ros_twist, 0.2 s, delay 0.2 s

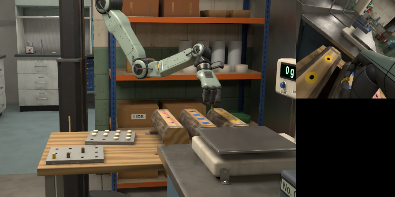R 569 -468 959, 0 0 -100, 17 -99 0, 1, tips 22 40 129, 25 67 131, 8 53 78, -14 50 69. Base. Camera 294 -2102 1302, 0 98 -18, 100 0 1

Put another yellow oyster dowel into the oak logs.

twist: {linear: {x: 0.124, y: 0.049, z: -0.055}, angular: {x: 0.01, y: -0.02, z: 0.02}}
gripper: {position: 0.000}
thumb: {thumb_x: 0.000, thumb_y: 0.000, thumb_z: 0.000}
index: {index_x: 0.000, index_y: 0.000, index_z: 0.000}
middle: {middle_x: 0.000, middle_y: 0.000, middle_z: 0.000}
ring: {ring_x: 0.000, ring_y: 0.000, ring_z: 0.000}
cmd_vel: {linear: {x: 0.000, y: 0.000}, angular: {z: 0.00}}
